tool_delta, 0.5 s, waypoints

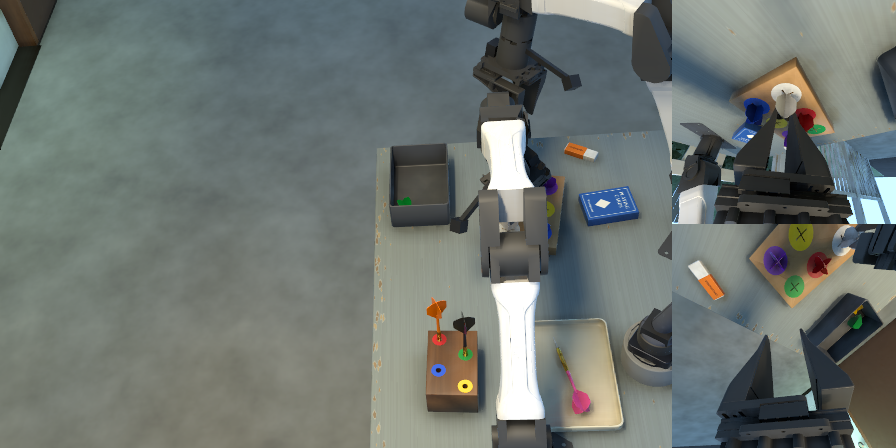R 187 1173 1252, -16 98 -12, -66 -20 -73, 40. L 139 1263 1086, 28 94 18, -53 0 84, 17. Camera 1323, -10 75 65, 99 13 0

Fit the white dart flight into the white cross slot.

L502500506501499501499
